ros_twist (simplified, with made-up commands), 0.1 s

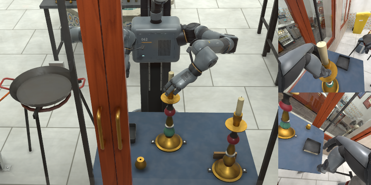R 412 -173 249, 0 0 -100, 95 -32 0, 60, tips 17 8 123, 27 85 125, 6 85 124, -13 40 67. L 633 57 352, -34 -33 -88, -71 71 0, 40, tips 17 -18 124, 26 -75 125, 6 -75 125, -13 -40 66. Base. Camera 1890 -47 1314, -79 -3 -61, -1 100 -3

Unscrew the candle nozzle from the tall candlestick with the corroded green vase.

right_twist: {linear: {x: 0.000, y: 0.000, z: 0.000}, angular: {x: 0.00, y: 0.00, z: 0.00}}
right_gripper: {position: 0.060}
right_thumb: {thumb_x: 0.000, thumb_y: 0.000, thumb_z: 0.000}
right_index: {index_x: 0.000, index_y: 0.000, index_z: 0.000}
right_middle: {middle_x: 0.000, middle_y: 0.000, middle_z: 0.000}
right_ring: {ring_x: 0.000, ring_y: 0.000, ring_z: 0.000}
left_twist: {linear: {x: 0.004, y: -0.002, z: 0.002}, angular: {x: -0.01, y: -0.01, z: -1.13}}
left_gripper: {position: 0.041}
left_thumb: {thumb_x: 0.000, thumb_y: 0.000, thumb_z: 0.000}
left_index: {index_x: 0.000, index_y: 0.000, index_z: 0.000}
left_middle: {middle_x: 0.000, middle_y: 0.000, middle_z: 0.000}
left_ring: {ring_x: 0.000, ring_y: 0.000, ring_z: 0.000}
cmd_vel: {linear: {x: 0.000, y: 0.000}, angular: {z: 0.00}}
